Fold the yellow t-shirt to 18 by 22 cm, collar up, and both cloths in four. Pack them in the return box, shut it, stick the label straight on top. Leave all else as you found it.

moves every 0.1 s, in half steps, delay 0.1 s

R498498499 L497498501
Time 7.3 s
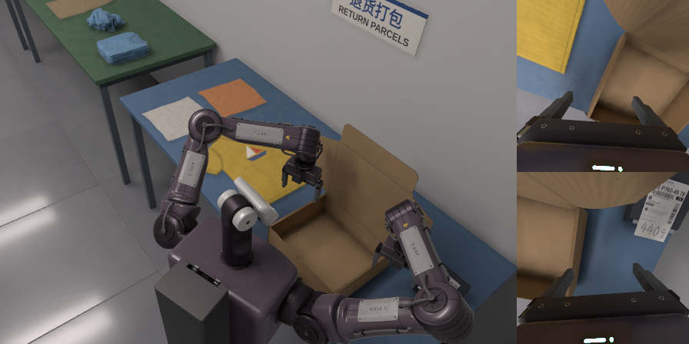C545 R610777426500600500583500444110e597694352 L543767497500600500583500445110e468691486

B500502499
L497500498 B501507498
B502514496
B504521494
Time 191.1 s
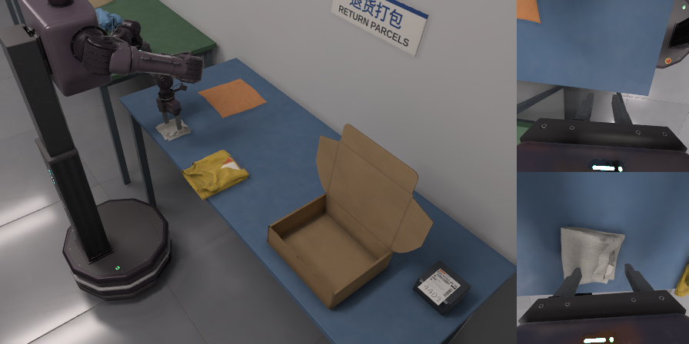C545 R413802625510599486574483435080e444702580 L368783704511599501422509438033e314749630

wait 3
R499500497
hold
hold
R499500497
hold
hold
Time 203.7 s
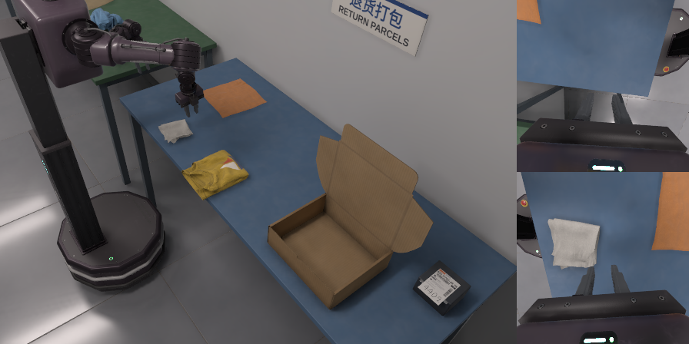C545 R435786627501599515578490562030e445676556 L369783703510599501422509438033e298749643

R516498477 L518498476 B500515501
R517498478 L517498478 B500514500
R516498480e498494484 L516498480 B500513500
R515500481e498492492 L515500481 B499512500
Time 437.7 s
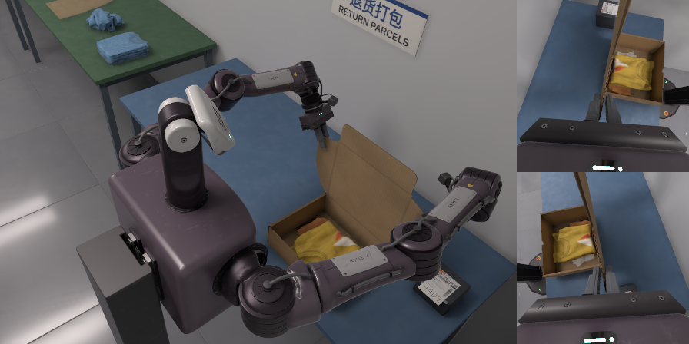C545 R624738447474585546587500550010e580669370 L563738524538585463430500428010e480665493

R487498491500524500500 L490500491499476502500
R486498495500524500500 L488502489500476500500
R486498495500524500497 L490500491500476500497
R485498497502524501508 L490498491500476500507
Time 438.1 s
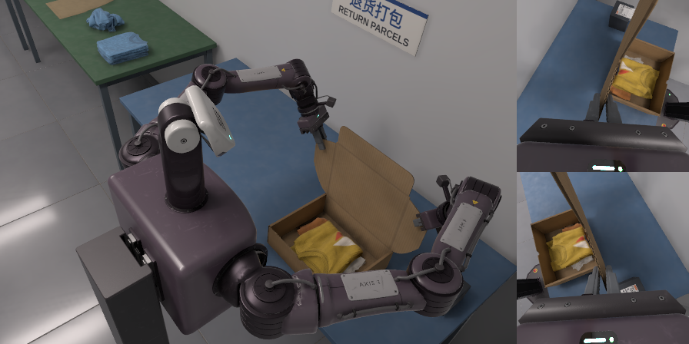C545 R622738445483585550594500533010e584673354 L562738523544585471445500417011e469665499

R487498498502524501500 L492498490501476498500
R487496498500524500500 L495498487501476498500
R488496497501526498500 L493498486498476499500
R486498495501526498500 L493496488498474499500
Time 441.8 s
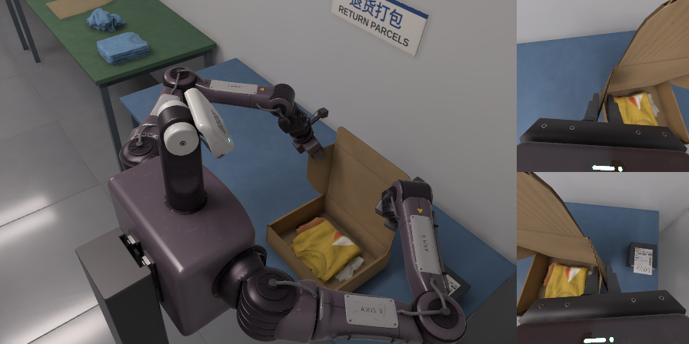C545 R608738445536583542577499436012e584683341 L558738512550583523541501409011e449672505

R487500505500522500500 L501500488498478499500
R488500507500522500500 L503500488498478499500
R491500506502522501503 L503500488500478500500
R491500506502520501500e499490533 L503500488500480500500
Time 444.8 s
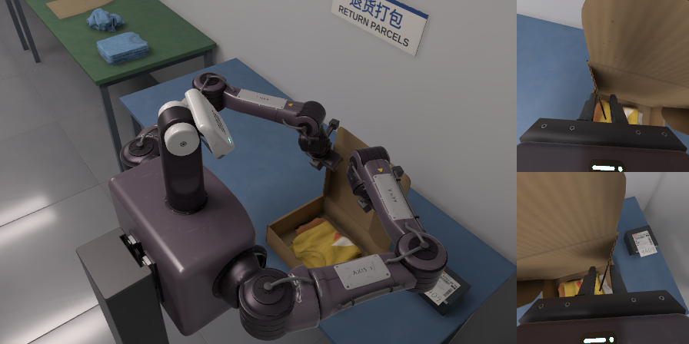C545 R600739455550583525545500411024e581673366 L565738501539583541573500432025e470671499

hold
hold
R497498498500498500508 L498498499500504500508
R498498496500496500500 L497498501
R500498493500494500500 L494498506500506500500
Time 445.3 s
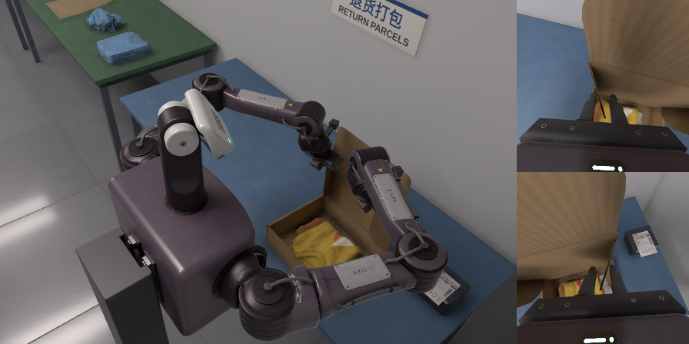C545 R600739455550583526545500411024e581673366 L565738501539583540573499431025e470671499

R504498491500492500500 L491498506500508500500
R506498487500490500500 L489498509500510500500
R507500486500488500500 L488498511500512500500
R508500484502488501500 L487498513500512500500
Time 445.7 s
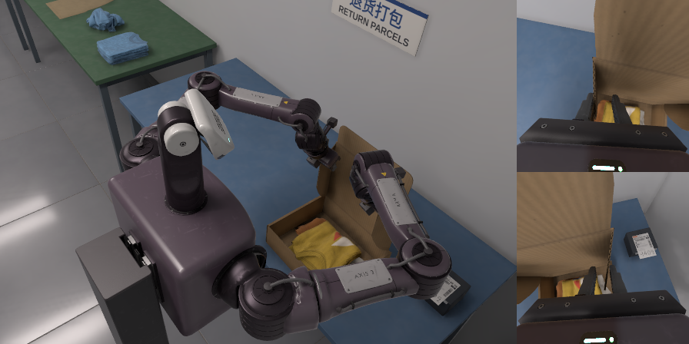C545 R601738453549583528550500413024e582673362 L564738503541583538569500428033e466671501

R508498484500488500500 L488500514500512500500
R507498486500490500500 L489500512500510500500
R506498487500492500500 L492498509500508500500
R504498491500494500500 L491498506500506500500
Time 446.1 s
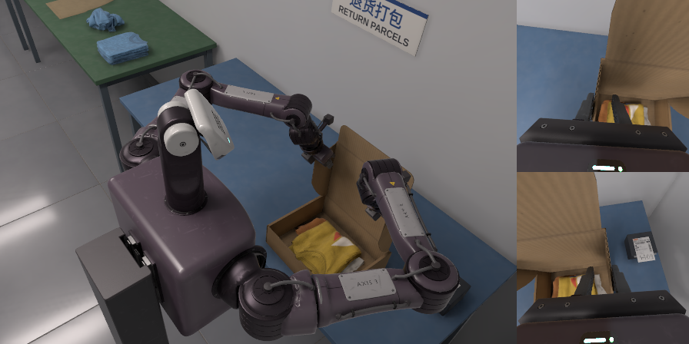C545 R603738450546583532557500418033e584674355 L561738506544583535562500422033e460672503

R503498492500496500500 L492498504e494494501
R501498496500498500500 L494498501500502500500
L498498499
hold
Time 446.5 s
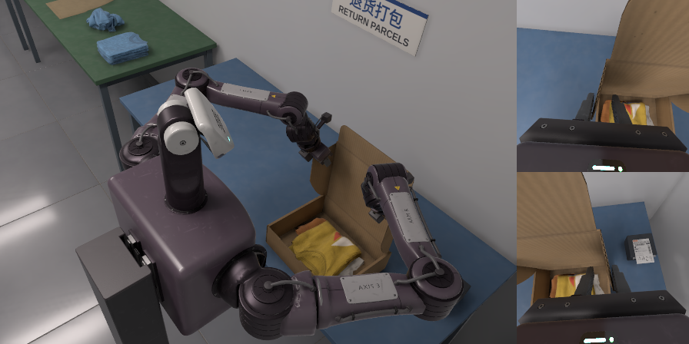C545 R604738449545583534560500420033e584674353 L560738507545583533560500420033e458671503

hold
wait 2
R502500501 L500500500
R503500502 L502500501
hold
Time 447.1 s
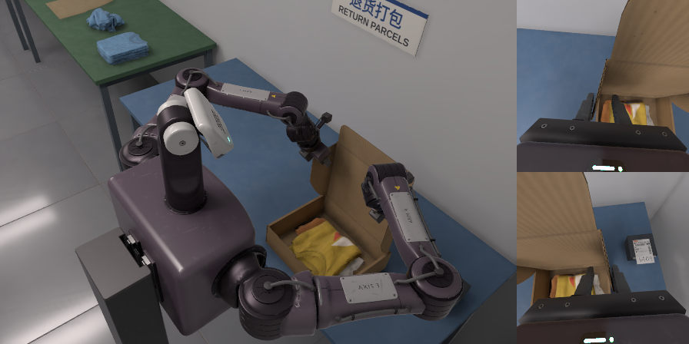C545 R604738449545583534560500420033e584674353 L561738507545583533560500420033e458671503

hold
hold
R497496501500502500497 L501498496500496500497
R498496503500506500500 L504496493500494500500
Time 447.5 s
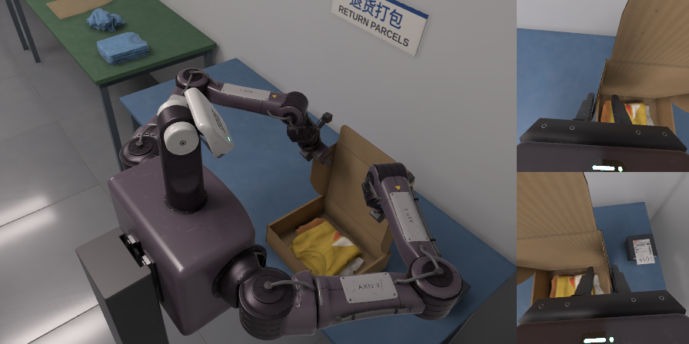C545 R605739450545583533560500420033e584674353 L561739507545583533560500420033e458671503

R496496507500508500500 L507496490500492500500
R491498510500510500497 L508498488501490498500
R487498513500510500500 L511498483501490498497
R484498516500508500500 L511498481500490500500
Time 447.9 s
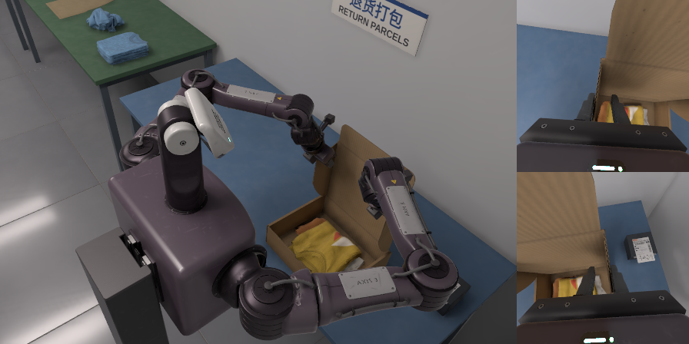C545 R604738452547583530555500416028e584673357 L563738505543583536565500424027e462671502

R484498516500508500500 L512498479500492500500
R482498519503506499497 L513498477500494500500
R480498518 L513498477
R480498518 L514498476
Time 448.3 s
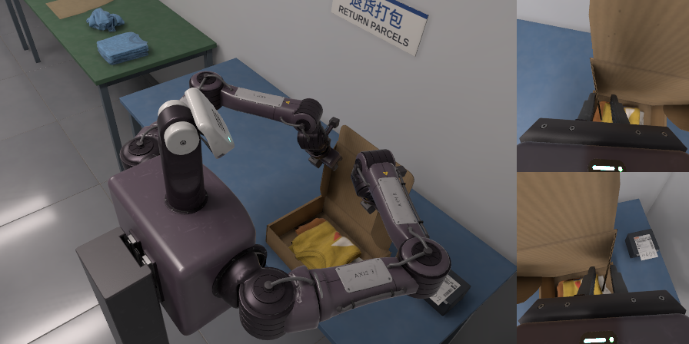C545 R601738456549583528550500413026e582674364 L566738502540583539570500428028e468671500

R480496518 L513496477
R483498515 L511496481
R487498513 L508498484
R492498509 L506498487
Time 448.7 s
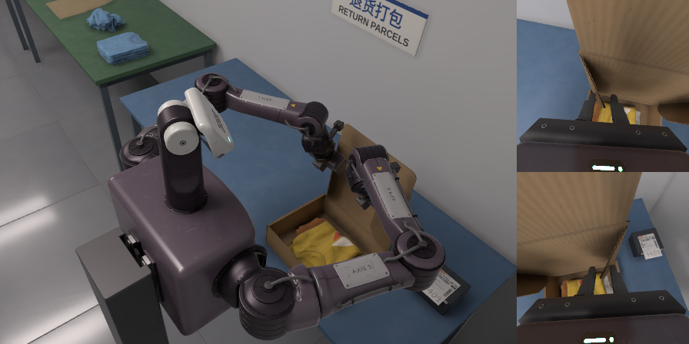C545 R598738459548583528550500413026e581674368 L568738498540583539570500428027e472671498

R495498504500500500500 L503498492
hold
hold
R498498499 L499498497
R502498501 L503498499 B498500500
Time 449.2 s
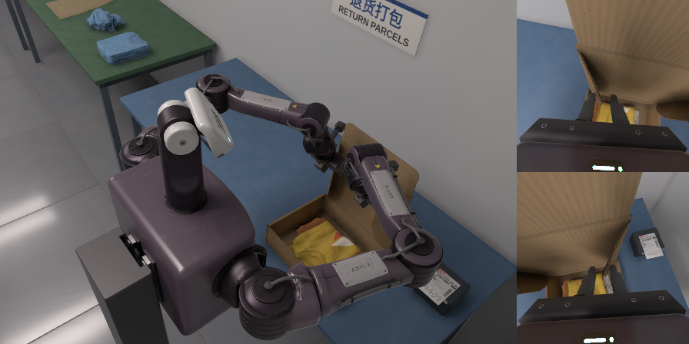C545 R597738460549583528550500413026e580674369 L569738497540583539570500428027e473671498

R505498503 L506498502 B496500500
R508498506 L509498504 B493500500
R510498509 L512498508 B491500500
R512498511 L513498509 B490500500
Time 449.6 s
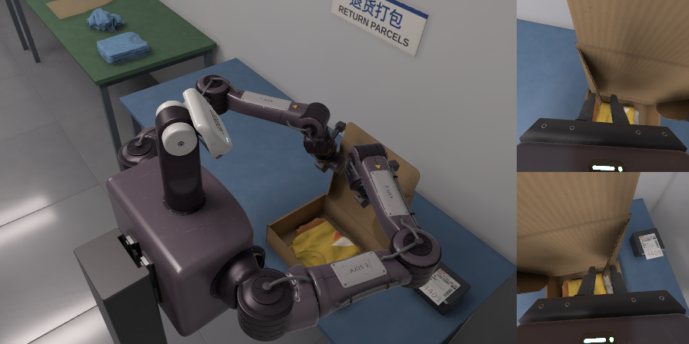C545 R598738460549583528550500413026e579674369 L570738498540583539570500428027e472671496

R514498512e495498514 L517498511 B489501500
R519498515e495494518 L520498513 B487501500
R519498518 L520500516 B486500500
R520498516 L520498516e522498488 B485500500
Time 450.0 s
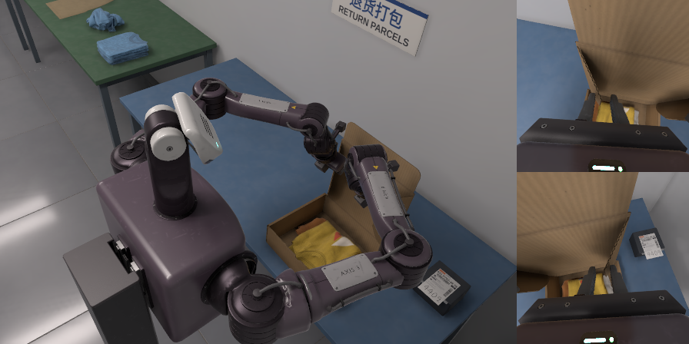C545 R598738460549583528550500413026e574673368 L570738498540583539569500428027e471671492

R522500515 L522498515e523496487 B485501500
R522500517 L524498514 B485501499
R522498517 L522498517 B485500499
R520498516 L522498515 B485500500
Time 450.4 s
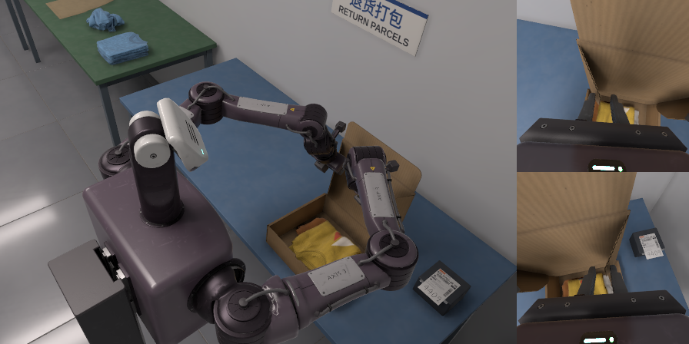C545 R598738460549583528550500413026e567673367 L570738498540583539569500428027e469671485

R520498513 L520498513 B486500500
R517498514 L518498512 B487500500
R514498512 L515498510 B489500500
R513498509 L513498509 B491501500
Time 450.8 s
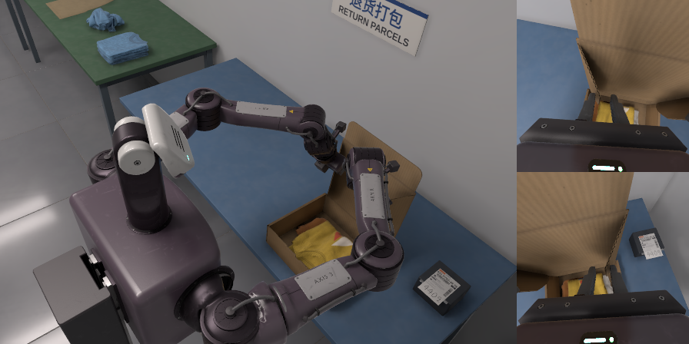C545 R598738460549583528550500413026e560673366 L570738497540583539569500428027e468671479

R509498508 L512498508 B493501500
R506500506 L507500504 B494500500
R502500504 L503500502 B496500500
hold
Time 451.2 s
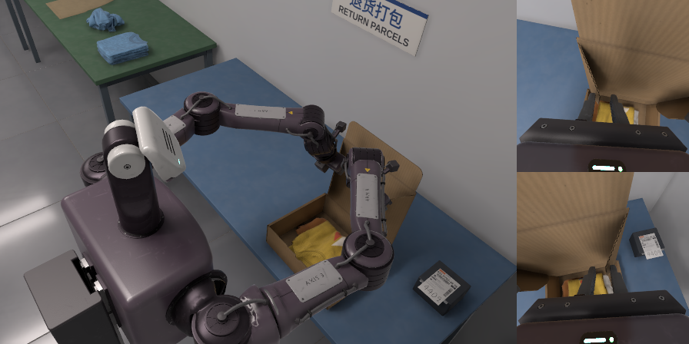C545 R598738460549583528550500413026e556673367 L570738497541583539569500428027e467671475

hold
R498498499
hold
hold
